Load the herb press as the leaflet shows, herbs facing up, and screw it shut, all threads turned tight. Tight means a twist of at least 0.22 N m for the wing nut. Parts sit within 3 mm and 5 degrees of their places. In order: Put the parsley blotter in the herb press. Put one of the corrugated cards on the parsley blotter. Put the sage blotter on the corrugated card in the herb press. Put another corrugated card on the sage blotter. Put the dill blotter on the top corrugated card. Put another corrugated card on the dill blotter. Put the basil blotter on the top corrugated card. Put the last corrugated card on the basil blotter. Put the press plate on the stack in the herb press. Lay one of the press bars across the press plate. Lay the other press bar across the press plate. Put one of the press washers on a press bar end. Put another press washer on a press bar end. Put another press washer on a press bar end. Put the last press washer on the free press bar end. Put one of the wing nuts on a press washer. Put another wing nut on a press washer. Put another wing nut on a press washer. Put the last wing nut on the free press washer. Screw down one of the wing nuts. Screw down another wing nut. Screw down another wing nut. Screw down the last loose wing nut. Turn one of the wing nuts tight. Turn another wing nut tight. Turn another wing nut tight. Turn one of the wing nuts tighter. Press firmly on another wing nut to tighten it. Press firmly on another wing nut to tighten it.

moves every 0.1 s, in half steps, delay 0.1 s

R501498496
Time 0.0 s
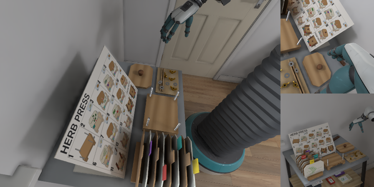C554 R549587391500600500412500453096t515488623i521606624m504606625r487607622l472604602e627540462

hold
Ri501500500r500489501l500498501
Ri502500500m501500500r500458494l502476507
Ri502500500m502500500r502437467l506446496
Rm502500500r503451448l507440468
Rl505463455
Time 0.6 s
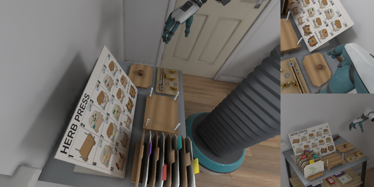C554 R549587391500600500412500453096t515488623i523605624m505606625r489549601l476561605e627540462

Rl501490466
Rl500500486
Rt500501500i500499500m500499500r500501495l500501494
R490496497498504501500t500512501i500485501m500488500e505538491
R479494494491508504500e503578480
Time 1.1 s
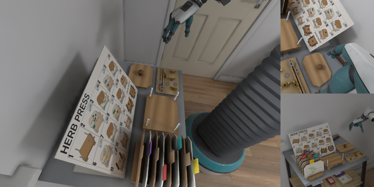C554 R549587391500600500412500453096t515489623i523604625m506605625r490540568l479538561e627540462

R460496487480516505500t500514501i501488500m500488500r500500499
R442498478471522507500t500512500i501489500m500488500
R435506466465524505500t500513500i500488500m500488500
R437512452464522503500t500512500i500488500m500488500
R450512447471516500500t500511500i500488500m500488500
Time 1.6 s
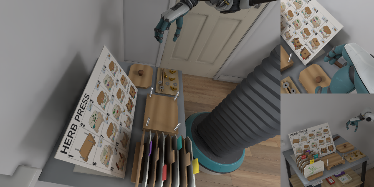C554 R536587386495597478406488470056t515511624i524580625m506584625r490540566l479539560e626567449

R469508454480508499500t500510500i500488500m500488500
R486502469488504499500t500509500i500488500m500488500
Rt500510500i500494500m500488500
Rt500510500i500494500m500494500
Rt500504500m500495500
